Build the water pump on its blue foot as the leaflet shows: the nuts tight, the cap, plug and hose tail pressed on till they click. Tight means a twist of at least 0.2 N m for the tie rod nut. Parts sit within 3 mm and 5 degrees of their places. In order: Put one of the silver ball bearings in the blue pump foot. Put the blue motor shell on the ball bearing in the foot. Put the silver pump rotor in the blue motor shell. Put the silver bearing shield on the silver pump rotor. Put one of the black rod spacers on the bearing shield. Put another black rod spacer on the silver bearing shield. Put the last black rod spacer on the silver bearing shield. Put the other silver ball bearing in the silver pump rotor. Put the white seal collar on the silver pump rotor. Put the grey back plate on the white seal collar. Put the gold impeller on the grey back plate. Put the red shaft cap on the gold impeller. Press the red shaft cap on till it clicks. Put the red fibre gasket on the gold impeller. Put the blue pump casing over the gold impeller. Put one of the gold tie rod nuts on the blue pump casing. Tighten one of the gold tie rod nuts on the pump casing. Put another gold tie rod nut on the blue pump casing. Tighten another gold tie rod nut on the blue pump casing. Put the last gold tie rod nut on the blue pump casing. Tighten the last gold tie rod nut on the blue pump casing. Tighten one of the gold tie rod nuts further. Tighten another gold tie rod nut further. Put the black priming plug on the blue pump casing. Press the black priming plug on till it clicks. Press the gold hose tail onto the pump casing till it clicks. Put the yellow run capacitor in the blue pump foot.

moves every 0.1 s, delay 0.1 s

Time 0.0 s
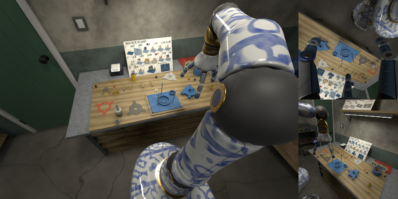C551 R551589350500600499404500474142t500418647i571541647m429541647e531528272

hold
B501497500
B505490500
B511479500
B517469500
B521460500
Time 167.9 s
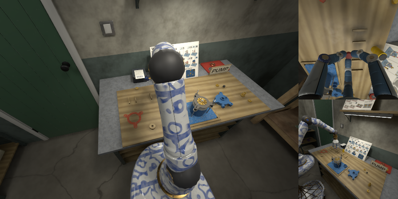C551 R517640389500600501530499595013t500486646i514508646m487507646e510543315

R549485480
R549486480499501500500t500507497i490494495m509495496e514491489
R549487480t500506497i491495495m507495496
R549488481i492495496m507496497
R550489481t500505498
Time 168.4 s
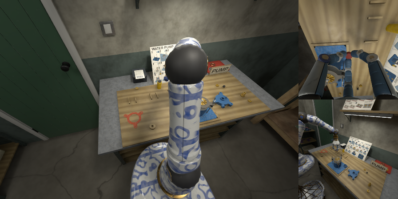C551 R544633379499600501531499595013t500487646i514508646m487507646e519537308

R550489480
R550491479i494497497
R549493480500500499500t500503499i497498499m504498498
R542498484t500504499i497498499m504498498
R532503488t500500502i502501503m499500503
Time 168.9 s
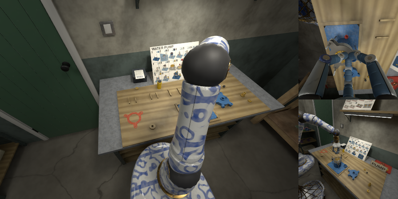C551 R571627368499600501531499595001t500491644i507504643m493504644e528535305

R517503493t500501502i501501503
R505501497t500502502i500500503m500500503
R500500500t500504500i498499501m503498501
Rt500504500i496498500m504497500
Ri495497499
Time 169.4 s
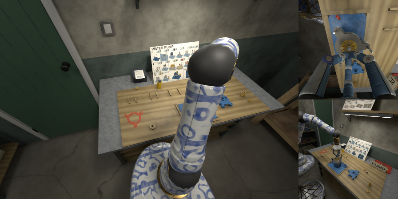C551 R579628365500600501531499595001t500493647i508505647m493505647e531536306

Rt500505497i495497497m506496496
Rt500506497i494496497m507496496
Rt500506497
hold
hold
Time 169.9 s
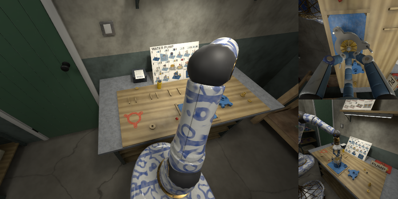C551 R579628365500600501531499595000t500494647i507504647m494504647e531536306

hold
hold
Rm506496497
Ri495497497
hold
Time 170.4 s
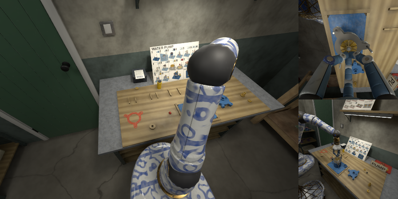C551 R579628365500600501531499595000t500494647i507504647m494504648e531536306

hold
Rt500505497
Rm506497496
hold
Rm505497497
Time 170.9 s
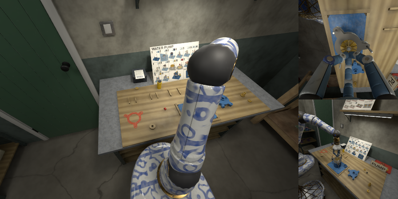C551 R579628365500600501531499595000t500494647i507504647m494504648e531536306

Rm505497497
hold
hold
hold
Rt500504498
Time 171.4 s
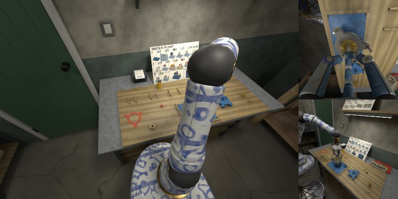C551 R579628365500600501531499595000t500494647i507504647m494505647e531536306

hold
hold
hold
hold
hold
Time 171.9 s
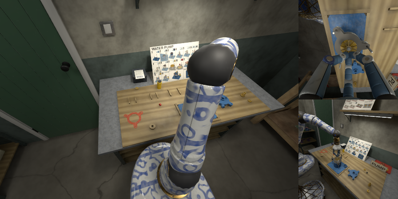C551 R579628365500600501531499595000t500493647i507504647m494505647e531536306

hold
hold
Ri495498497
R498497500t500503497i496498497m504498497
R491489500t500496499i502501499m498502499
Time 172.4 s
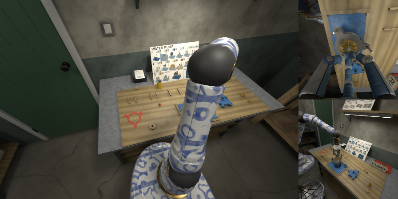C551 R579628365500600501531499595000t500493647i507505647m494505647e531536306

R480485500t500486500i511506500m489507500
R466495499t500481500i515509500m484510500
R456508500m486508500
R453517501t500492500
R454523501t500498500i503502500m497501500
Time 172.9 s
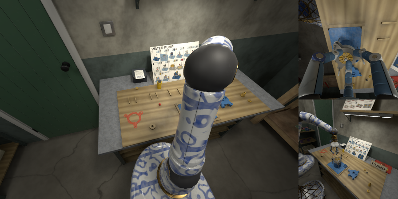C551 R563627365500600501531499595032t500475646i520512646m480513646e527533299

R456528500
R459530500
R461532500
R463535500t500501500i500499500m500499500
R466538500
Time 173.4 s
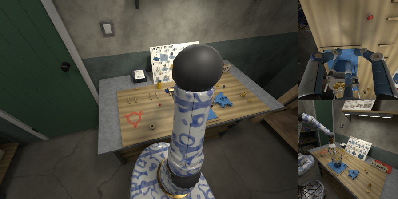C551 R540643365501600501531499595035t500474646i522513646m478513646e521534300

R472539500
R481535500
R489527500
R496515500
R499504500500499500500
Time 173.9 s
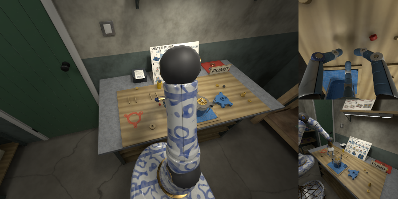C551 R529661365500600500531500595034t500475646i522512646m478513646e515539309

hold
R500499500
R498498502
R493491508
R486487516
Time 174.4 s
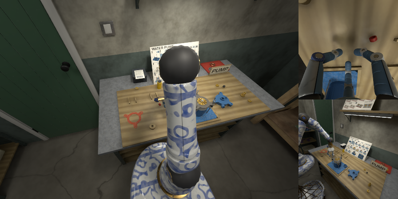C551 R528661365500600500530499595034t500475646i522512646m478513646e515539310

R478493526500499501500
R474502532
R476509528499499500500
R483510520
R491506510
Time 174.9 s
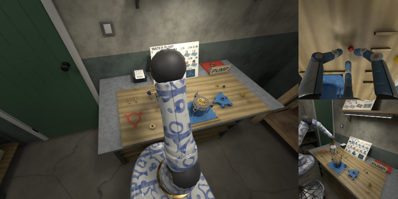C551 R517660379500600499529501596034t500475646i522512646m478513646e510544316

hold
hold
hold
R500501498501487500500
R500502496501474500500
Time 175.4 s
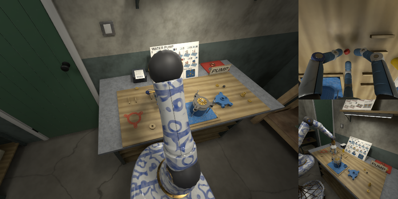C551 R516661380500600500527500596034t500475646i522512646m478513646e508546318

R500503495500470500500
R500504496500471500500e505499500
R500507498500479500500
R500509499500489500500
R499508499500496500500
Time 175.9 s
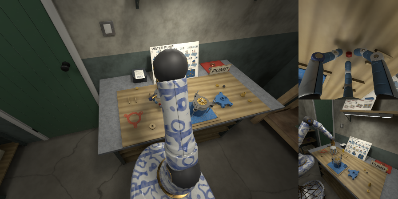C551 R515664378500600500480500598034t500475646i522512646m478513646e511545319

R498504498
R497501497
R496500497
R496498497
R496497496
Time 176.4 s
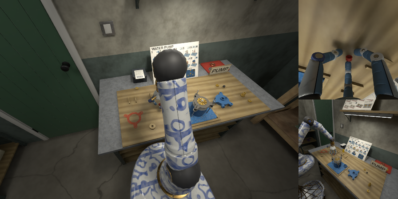C551 R514666377500600500479500598034t500475646i522512646m478513646e511546319

R496496496
R495497496
R495497496
R495497496
R497496497
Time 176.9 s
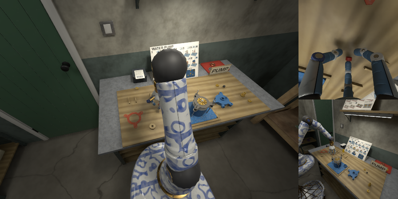C551 R512664375500600500479500598034t500475646i522512646m478513646e510544317

R499495498
R502494501
R505494504
R506496505
R506498505
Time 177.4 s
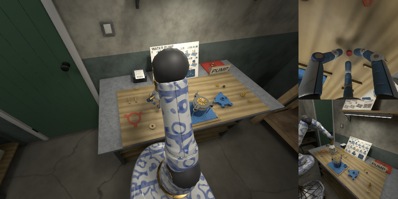C551 R512661375500600500479500598034t500475646i522512646m478513646e511543315

hold
R501500501
hold
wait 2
R500508501
R500515502500501500500
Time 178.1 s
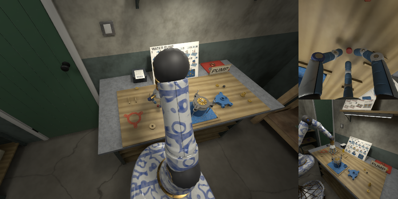C551 R513661376500600500479500598034t500475646i522512646m478513646e511543316

R499515502
R499510501
R500505500
hold
hold
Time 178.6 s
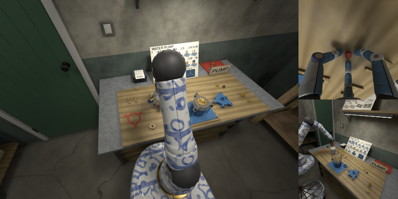C551 R513667377500600500480500598034t500475646i522512646m478513646e511546320

Rt500504500i496498500m504498500
hold
Rt500504500m504498500
Rt500504500i496498500m504498500
Rt500504500i496498500m504498500
Rt500504500i496498500m504498500
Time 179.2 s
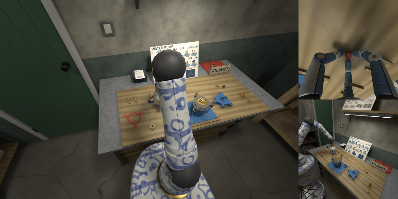C551 R513667377500600500480500598025t500479646i518510646m482511647e511546320

Rt500504500i496498500m504497500
Rt500504500i496498500m504497500
Rt500502500i498499500m504497500
Rt500501500i499499500m501500500
Rt500504498i495497497m505498497
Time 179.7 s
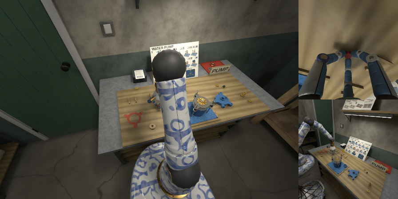C551 R513667377500600500480500598016t500483647i514509647m487507647e511546320

Rt500507497i491494495m508496495
Rt500509496i488493494m511494494
Ri489493494
R501493500m509495495
R504481499
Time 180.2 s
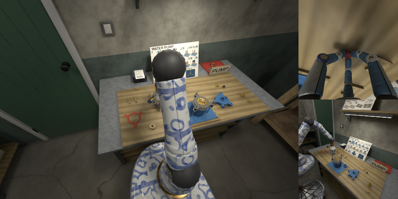C551 R513667377500600500480500598014t500484646i513508646m488507646e511546320

R514470497
R528465494
R539465492
R543466492
R543467492
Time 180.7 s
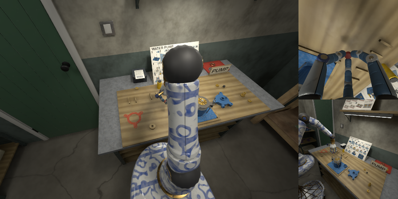C551 R526650375499600501480499598014t500484646i513508646m488507646e517539311

R544469492500500499500
R545471491
R546471491
R547473491
R548475491
